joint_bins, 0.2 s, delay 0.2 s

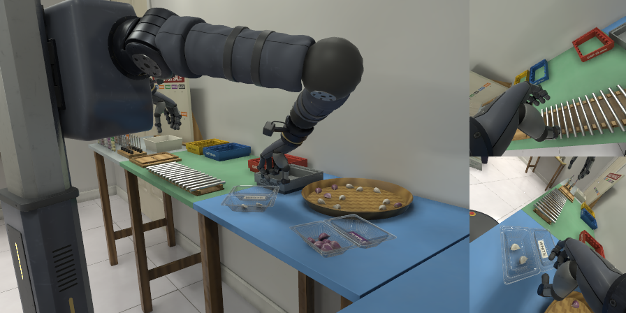R joints 47 76 -72 116 99 -45 -51, 388 -253 60, 0 0 -100, 23 97 0, 19, tips 17 23 107, 17 70 108, 6 44 73, -10 41 63, -22 39 58. L joints 80 69 -88 142 46 -78 78, 420 220 185, 0 0 -100, -100 0 0, 60, tips 15 -10 124, 21 -84 125, 4 -84 125, -12 -85 122, -27 -87 109. Torso joints 697. Camera -387 -807 352, 73 65 -22, 66 -75 -5

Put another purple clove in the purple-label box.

128 130 129 122 116 138 156 49 128 128 128 128 128 128 128 128 128 128 128 129 129 128 128 128 128 128 128 128 128 128 158 128 128 128 128 128 128 128 128 128 128 128 128 128 128 128 128
